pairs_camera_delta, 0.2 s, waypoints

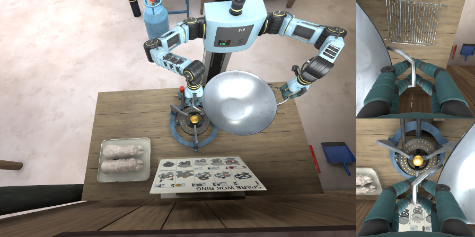R 79 -79 854, 7 51 86, 100 -8 -3, 0, tips 19 -3 129, 19 6 131, -19 0 129, -19 -5 130. L 550 -120 840, 6 35 94, 100 -8 -3, 0, tips 18 0 128, 19 -8 132, -19 -7 132, -19 1 128. Base. Camera 1831, -5 -35 -93

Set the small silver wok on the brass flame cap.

R: position x=-72 y=+3 z=-5 rotation rx=+0.0 ry=-0.1 rz=+1.1 thumb thumb_x=+1 thumb_y=+36 thumb_z=-32 index index_x=+0 index_y=-49 index_z=-59 middle middle_x=+0 middle_y=-43 middle_z=-55 ring ring_x=+0 ring_y=+46 ring_z=-55 | L: position x=-72 y=+8 z=-7 rotation rx=+0.1 ry=+0.0 rz=+0.5 thumb thumb_x=+0 thumb_y=-34 thumb_z=-31 index index_x=+0 index_y=+49 index_z=-60 middle middle_x=+0 middle_y=+48 middle_z=-59 ring ring_x=+0 ring_y=-42 ring_z=-51 | base forward=+0 left=+0 turn_left=+0.0
